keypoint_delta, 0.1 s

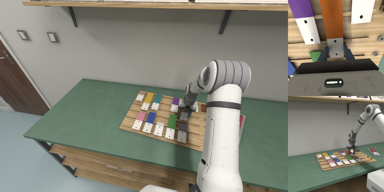R 283 666 575, -1 100 1, 95 1 -30, 49. Base. Camera 698, 0 65 76, 100 0 0

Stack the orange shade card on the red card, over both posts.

R501473500510501497489501503
